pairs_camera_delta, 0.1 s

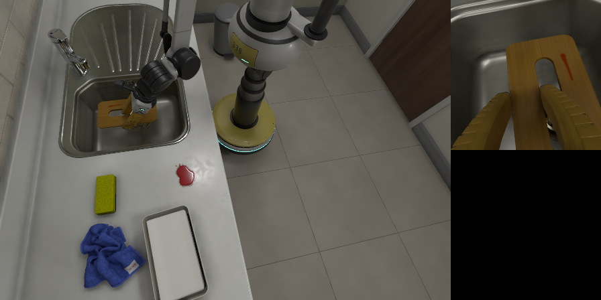R -373 -114 862, -64 41 65, -20 -90 38, 42. Camera 1585, 8 -43 -90

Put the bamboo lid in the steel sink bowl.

position x=+0 y=+2 z=+4 rotation rx=+0.0 ry=-0.1 rz=+0.0 grip=-9
